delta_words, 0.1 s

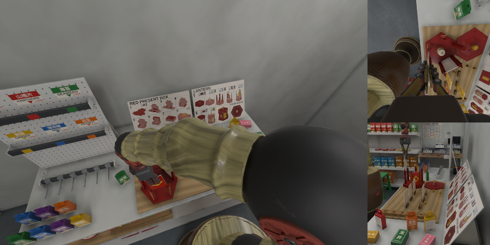R -124 667 266, 12 99 4, -30 0 95, 2. Camera 945, 0 75 66, 100 0 0

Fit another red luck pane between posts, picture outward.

R left 1 down 5 near 1 tipaway 0 close 2
